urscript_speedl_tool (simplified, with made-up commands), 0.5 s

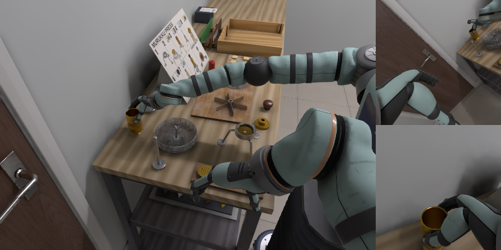R -215 632 739, -59 77 -25, -39 0 92, 47, tips 13 8 105, 20 68 105, 5 69 105. L 60 390 234, 0 100 0, 96 0 -29, 81, tips 13 10 103, 18 -89 104, 3 -90 105. Base. Camera 709, -1 68 73, 100 2 0

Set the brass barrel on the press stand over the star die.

right: speedl(in_tool([0.057, -0.054, -0.136, -0.16, 0.01, 0.19]), a=5)
right: rq_move(152)
right: set_thumb([0.000, 0.002, -0.002])
right: set_index([0.000, -0.002, 0.000])
right: set_middle([0.002, -0.004, 0.000])
left: speedl(in_tool([0.001, 0.000, 0.000, 0.00, 0.00, 0.00]), a=5)
left: rq_move(0)
left: set_thumb([0.000, 0.000, 0.000])
left: set_index([0.000, 0.000, 0.000])
left: set_middle([0.000, 0.000, 0.000])
set_base([0.000, 0.000, 0.000])
